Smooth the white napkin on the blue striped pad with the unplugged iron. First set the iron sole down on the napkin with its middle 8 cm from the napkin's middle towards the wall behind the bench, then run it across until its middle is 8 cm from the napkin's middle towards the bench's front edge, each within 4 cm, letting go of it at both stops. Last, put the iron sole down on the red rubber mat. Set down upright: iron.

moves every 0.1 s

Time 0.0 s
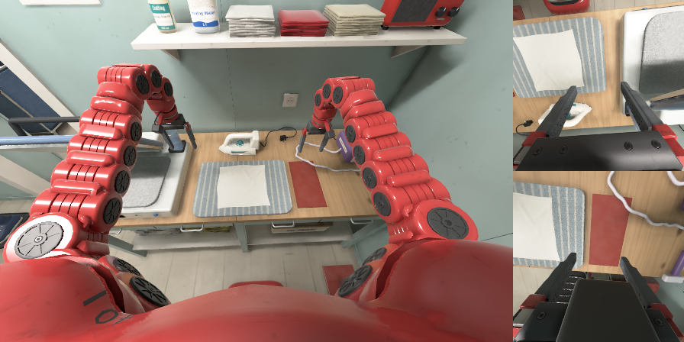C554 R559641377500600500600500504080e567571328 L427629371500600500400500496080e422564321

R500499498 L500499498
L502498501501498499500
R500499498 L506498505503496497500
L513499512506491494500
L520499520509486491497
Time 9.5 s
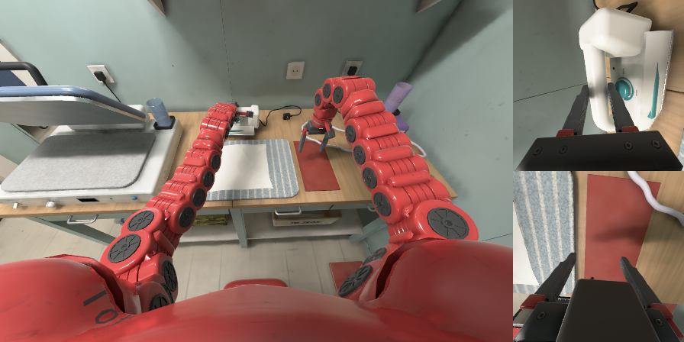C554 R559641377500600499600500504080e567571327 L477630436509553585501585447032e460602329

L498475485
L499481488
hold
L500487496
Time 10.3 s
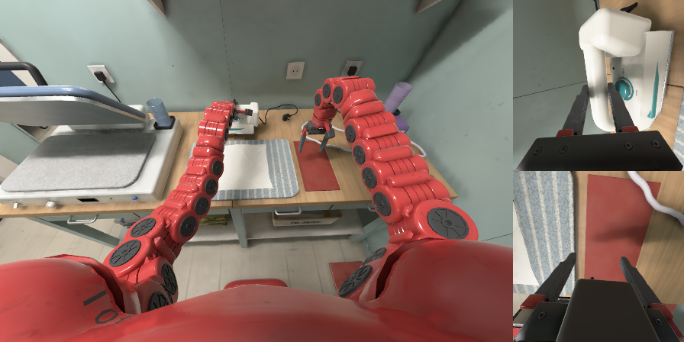C554 R558641377500600499600500504080e567571327 L476625432508551586501586449032e462604325

L500495494
L501495491
L503495484
L505495479
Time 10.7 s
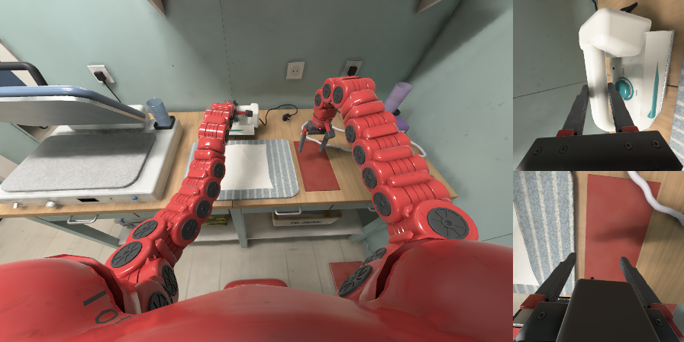C554 R559641377500600499600500504080e567571327 L476625429509551585501586448032e463605324

L508494471
L511495465501499500500
L511496456e544520470
L513497450
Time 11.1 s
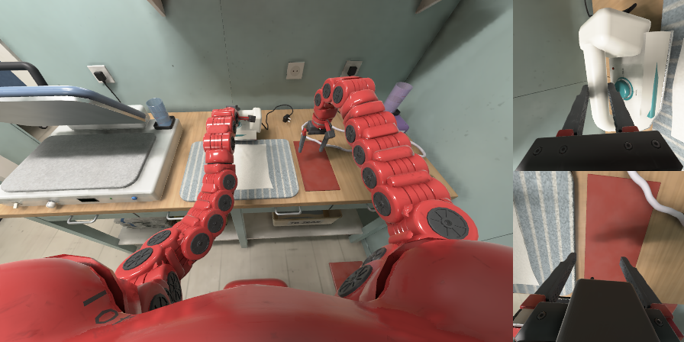C554 R559641377500600499600500504080e567571327 L480624418509552585501585448032e473609316

L514498446
L514500445502498500500
L513504448
L511507454501499500500
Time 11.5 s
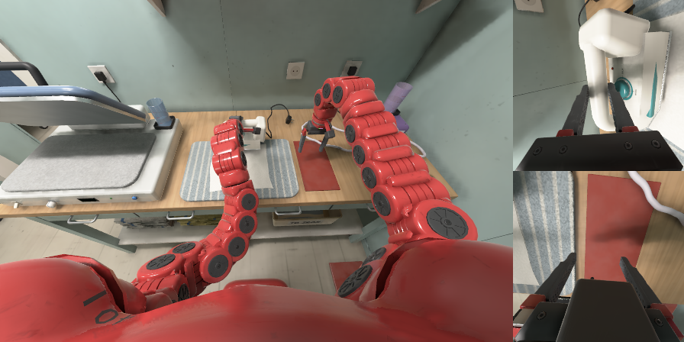C554 R558641377500600499600500504080e567571328 L484625402508552585502585448032e489613303

Re499500503 L507514466501499500500e522518473
L505517477
L503516487
L502512492
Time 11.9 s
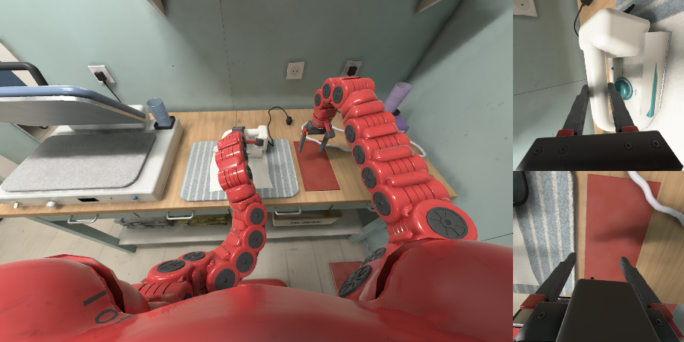C554 R558641377500600499600500504080e567571328 L486631395507552585502585448032e494618295

L500503495
L500502496
L500501498
hold
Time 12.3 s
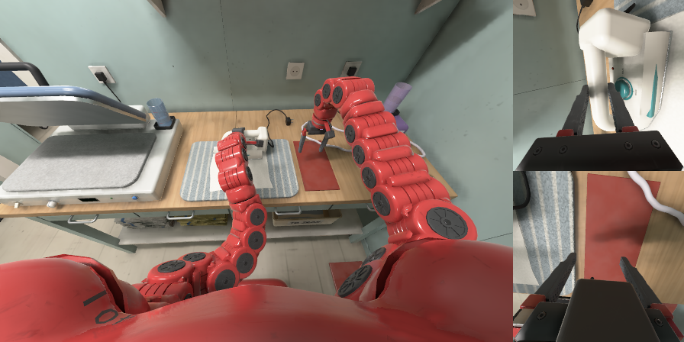C554 R558641377500600500600500504080e567571328 L485631395507552585503585448032e494619295

hold
hold
L500503499501500500525
hold
hold
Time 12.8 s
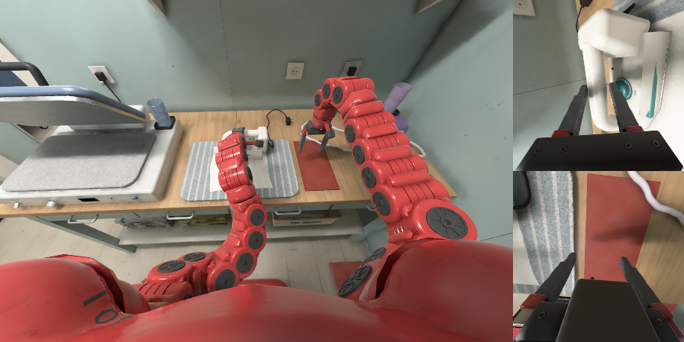C554 R558641377500600500600500504080e567571328 L486632395507552585503585447046e494619295

hold
hold
hold
L499497496500500500504
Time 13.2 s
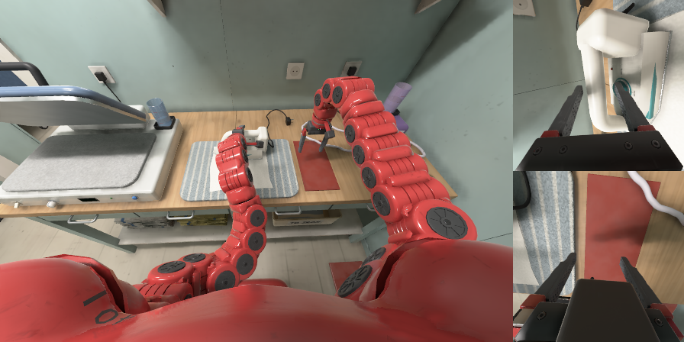C554 R558641377500600500600500504080e567571328 L486632395507552585503585448057e495620294

L499493490
L498488481500500500507
L497482471
L497480468500500500503
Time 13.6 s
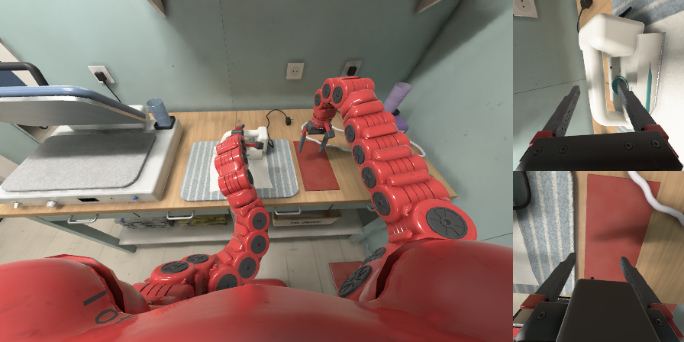C554 R558641377500600500600500504080e567571328 L485630390507551585502586448068e497618291

L497482470500500500500
L498487479
L499492488
L499496494
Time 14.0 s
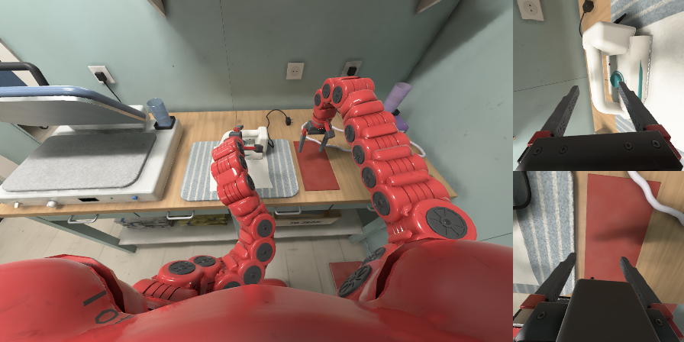C554 R558641377500600500600500504080e567571329 L485625383508551586502586449071e500617288

hold
hold
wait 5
R499497499 L499497499
R499493499e499494502 L499493499e499494501
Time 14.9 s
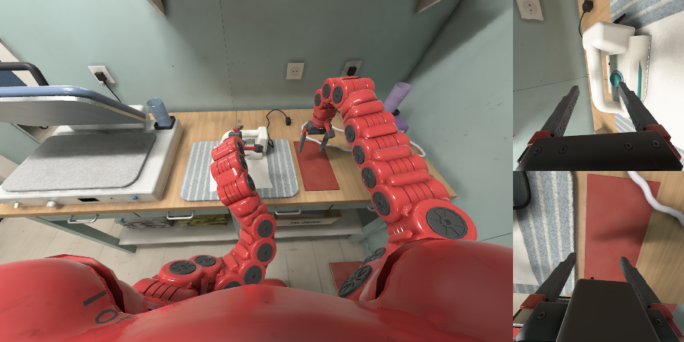C554 R558641377500600500600500504080e567571328 L485625383507552585502586448071e500616287

R499487499e499488502 L499487499e499488501
R499480499e499481501 L499480499e499480501
R499473498e499475501 L499473499e499475502
R500467498e500470502 L499466499e500470503
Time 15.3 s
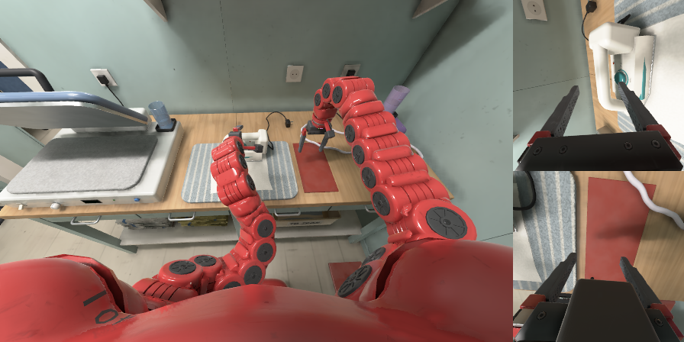C554 R558641377500600500600500504080e567571328 L484625383507552585502586448071e500616287

R500464499e500468502 L499463499e500468504
R499467499e499470502 L499467499e500470503
R499472499e499474502 L499473499e499474502
R499473499e499475502 L499474499e499475501
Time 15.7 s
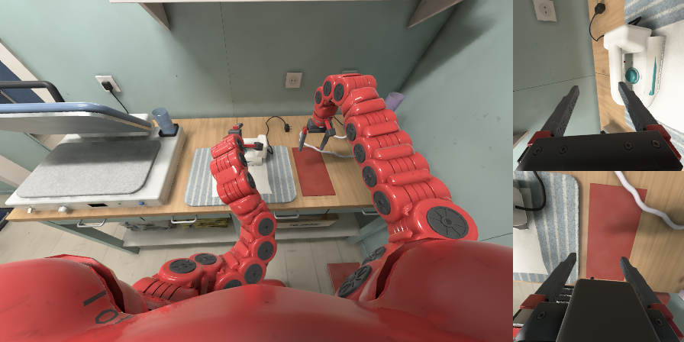C554 R558639377500600500600500504080e567570328 L485623383507551585502586448071e500614288

R500473499e499475502 L499474499e499475500
R499473499e499474502 L499473498e499475501
R499474498e499474502 L499474498e499475500
R499471499e499472502 L499471499e499473501
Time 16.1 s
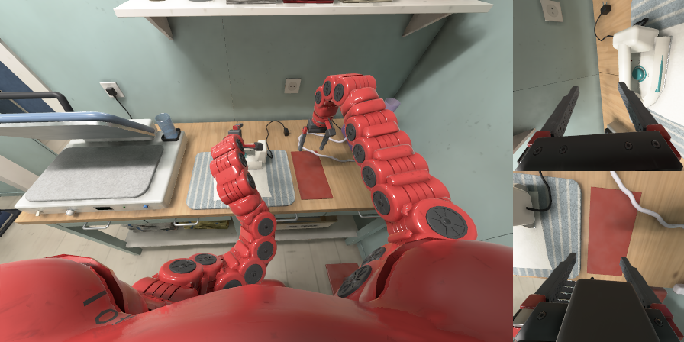C554 R558639377500600500600500504080e567570328 L484623383507551585502586448071e500615288

R499472498e499473502 L499473499e499474501
R499471499e499473502 L499472499e499473501
R499472499e499473502 L499472499e499473501
R500472499e499472502 L499471499e499473501
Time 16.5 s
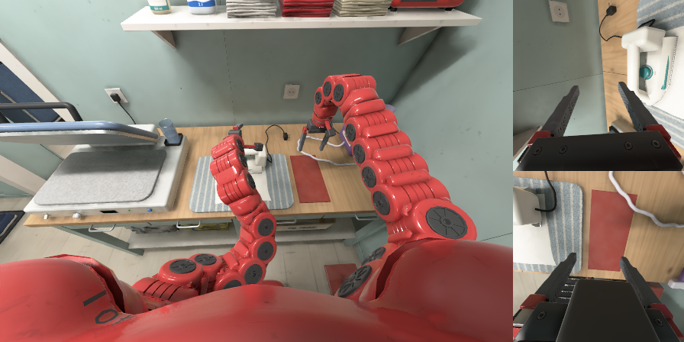C554 R558640377500600500600500504080e567570328 L485623383507552585502586448071e500615288

R499473498e499473502 L499472499e499474502
R499472498e499473501 L499473498e499475501
R499474498e499475502 L499475498e499476501
R499473499e499475502 L499474498e499475501
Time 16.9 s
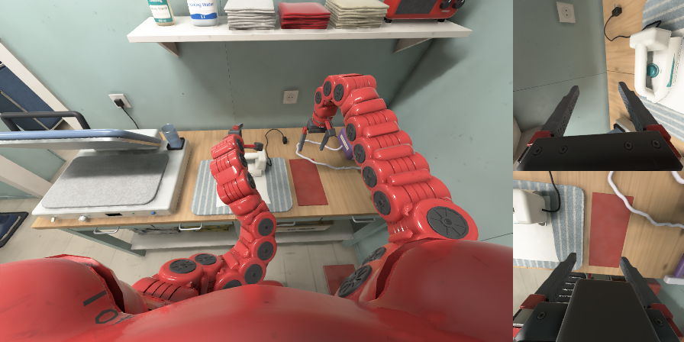C554 R558639377500600500600500504080e567570328 L485623383507552585502586448071e500615288

R499475499e499475502 L499475499e499476500
R499478499e499477502 L499478499e498478500
R499484498e499482502 L499484499e498483499
hold
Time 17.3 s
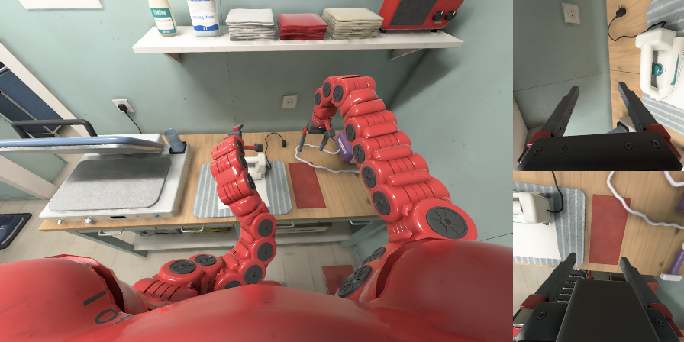C554 R558641377500600500600500504080e567571328 L484624383507552585502585448071e500616287

hold
hold
R499498499
hold
hold
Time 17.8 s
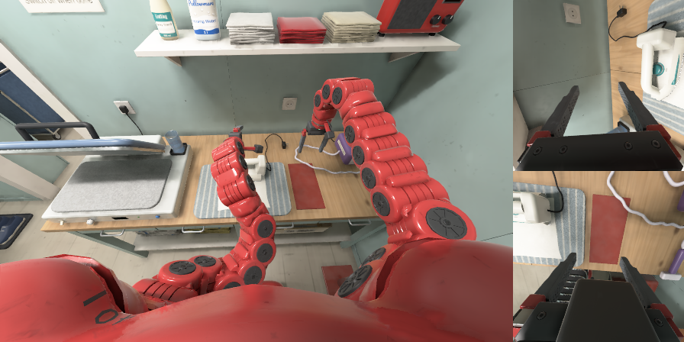C554 R558642377500600500600500504080e567571328 L485625383507552585502586448071e500616287

hold
R494498500500503502500 L493500501499500500500
R489499502499506504500 L486503504497499499503
R479499505499511508500 L473506509494498498500
R470500507498516512500 L462509513492497498500
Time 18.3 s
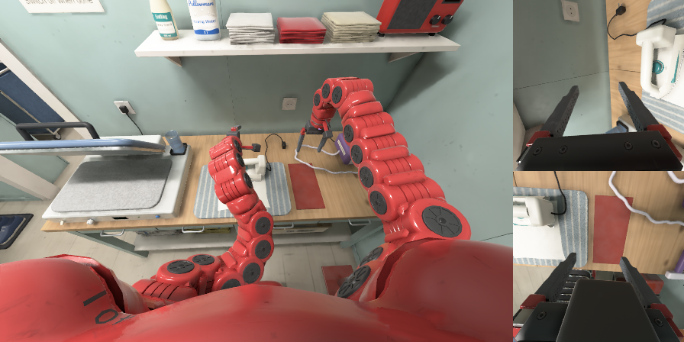C554 R557642378498600499600503501080e566572330 L482626384507553585503585447072e497616290

R462500509498521516500 L451512517490497497500
R458501510498524519500 L444516519488496496500
R456501510499526520500e506506504 L439517520486496496500e462494529
R457502509499527520497 L437516521486496496503
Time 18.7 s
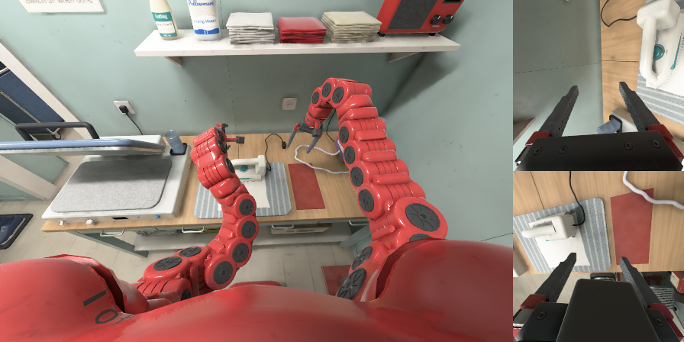C554 R544642381478598500595521476080e566577332 L466631390505563578508577437074e485614301

R459504508500529519500 L437516521485496495500
R458505507500530519496 L436515521485496495500
R456509506500531517500 L435516520486496495500
R455510505500531514500 L437515518487496495500
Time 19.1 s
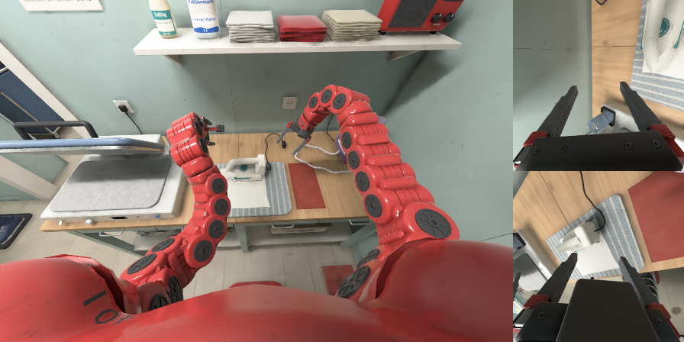C554 R531644384461592509577538448076e568580329 L447635398504574567514566426077e463609313

R462509502500525510500 L450514512489497496500
R471506501501519506500 L465509507493498496500
R477502501502511503500 L479506503496499497500
R479499502503507502500e474536494 L486503502497499498500e479497504
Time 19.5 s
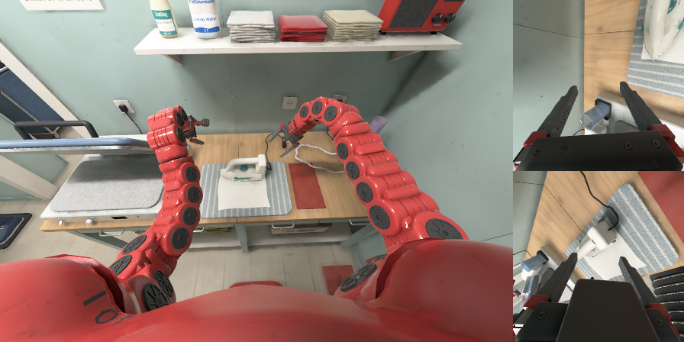C554 R521646385457588519559543432076e565583324 L434639402505580560519558421077e445606318

R485501501501508502500e464551494 L488502502e479494505
R489506500500511502500e458558493 L489502503498499499500
R493512499498514502500e457552492 L488503503497499499500
R491514498497516501497e454540492 L488502503
